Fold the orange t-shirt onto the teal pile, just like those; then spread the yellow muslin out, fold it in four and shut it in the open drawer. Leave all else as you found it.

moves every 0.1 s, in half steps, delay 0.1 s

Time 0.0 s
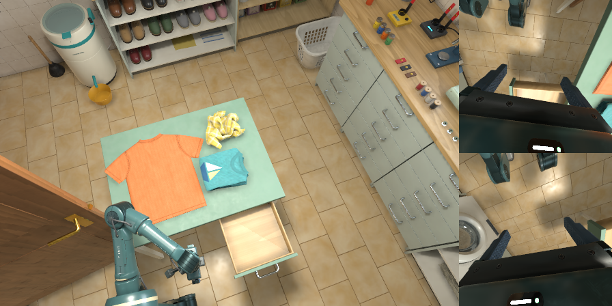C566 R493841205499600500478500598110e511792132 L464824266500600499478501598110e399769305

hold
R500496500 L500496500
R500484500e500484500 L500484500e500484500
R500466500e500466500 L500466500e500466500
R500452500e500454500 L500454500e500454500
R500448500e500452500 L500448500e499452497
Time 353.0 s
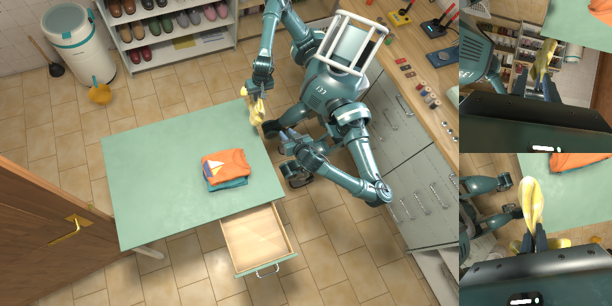C566 R528779432500600500405500469005e544714505 L555774390472550582405500467030e638774323

B506538500
B507539500
B507539500
B507538500
B506538500
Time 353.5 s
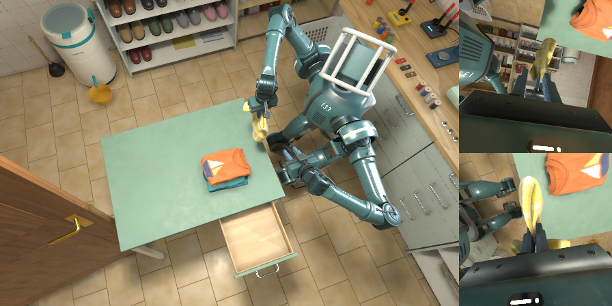C566 R531779411500600500405500469005e547714484 L558774369472550582405500467030e640774302

B506537500
B506535500
B506534501
B505532501
B504529500
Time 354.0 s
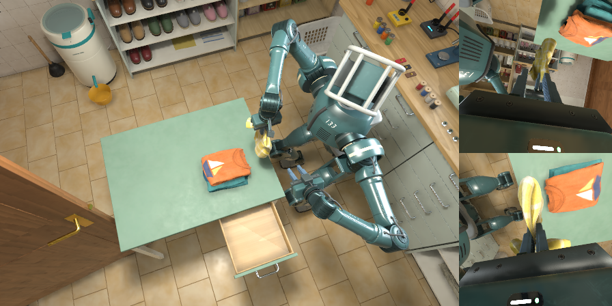C566 R534779391500600500405500469005e550714465 L560774349472550582405500467030e643774283

B504526500
B504523500
B504520500
B503516500
B502513500
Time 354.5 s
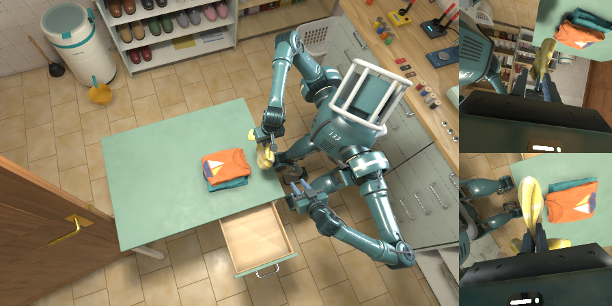C566 R535779379500600500405500469005e551714453 L562774337472550582405500467030e645774271

B501509500
B501506500
hold
hold
B500501500
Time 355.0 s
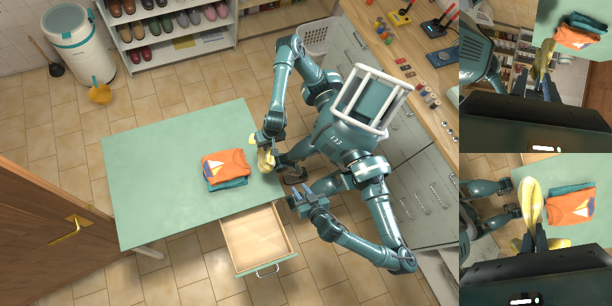C566 R536779377500600500405500469005e552714450 L562774335472550582405500467030e645774268

B500502500
B501504500
B501505500
B501505500
B501506500
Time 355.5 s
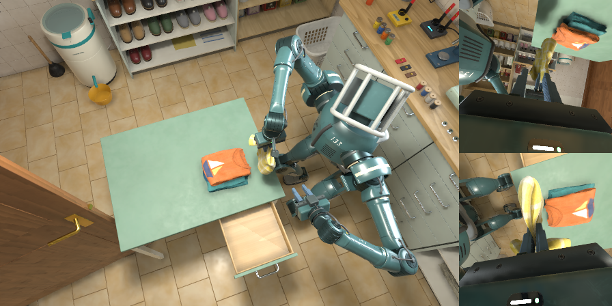C566 R536779375500600500405500469005e552714448 L563774333472550582405500467030e646774267

B501507500
B501507500
B501508500
B502509500
B502509500
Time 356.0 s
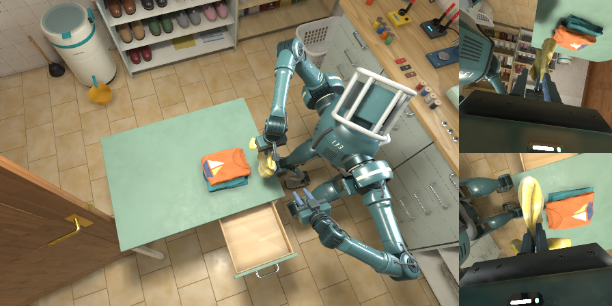C566 R537779371500600500405500469005e553714444 L563774329472550582405500467030e646774262

B502509500
B501510500
B501511500
B502511500
B502510500
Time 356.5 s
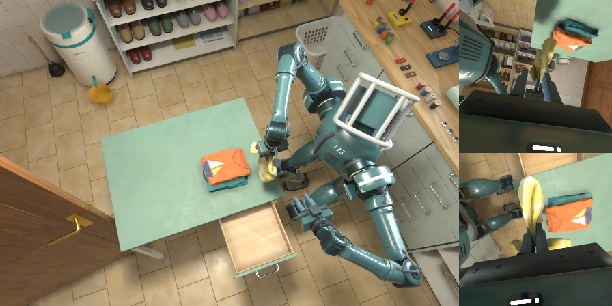C566 R537779365500600500405500469005e553714438 L564774323472550582405500467030e647774257

B502510500
B502511500
B502511500
B502510500
B501510500
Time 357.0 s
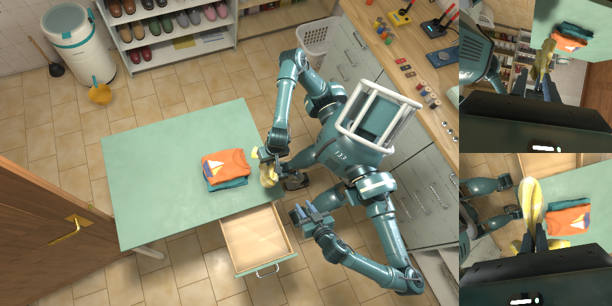C566 R538779359500600500405500469005e554714433 L565774317472550582405500467030e648774251

B501510500
B502509500
B502509500
B501508500
B501508500
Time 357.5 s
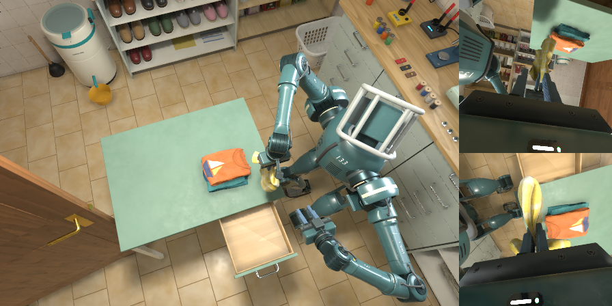C566 R539779354500600500405500469005e555714428 L565774313472550582405500467030e648774246

B501507500
B501506500
B501505500
B501505500
B501504500
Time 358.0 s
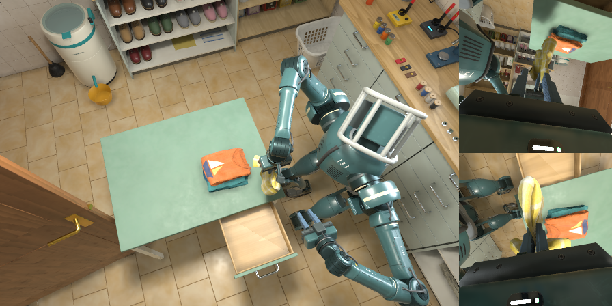C566 R539779351500600500405500469005e555714424 L566774309472550582405500467030e649774243

B500503500
hold
hold
hold
hold
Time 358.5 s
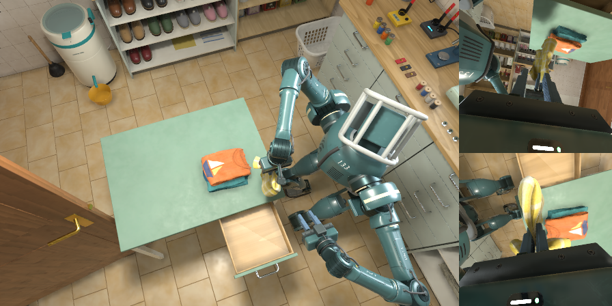C566 R539779350500600500405500469005e555714424 L566774309472550582405500467030e649774242

hold
hold
hold
hold
hold
